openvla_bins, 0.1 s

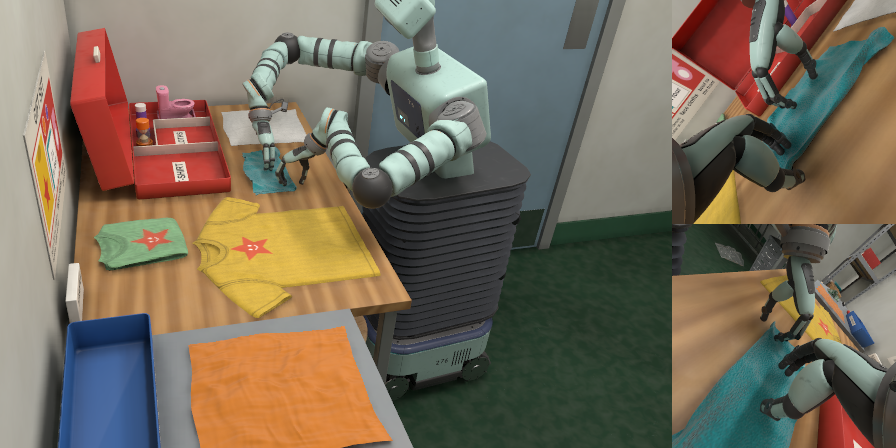R -193 -174 1815, -7 83 55, 24 55 -80, 45, tips 12 11 104, 18 68 105, 3 68 105. L -117 -119 1765, -7 83 55, 99 1 13, 32, tips 13 -17 105, 18 -62 105, 3 -62 105. Base. Camera 1671, 7 -84 -55

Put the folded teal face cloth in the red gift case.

128 128 128 128 128 128 142 128 128 128 128 128 128 128 128 128 128 128 128 128 128 128 112 128 128 128 128 128 128 128 128 128 128 128 128
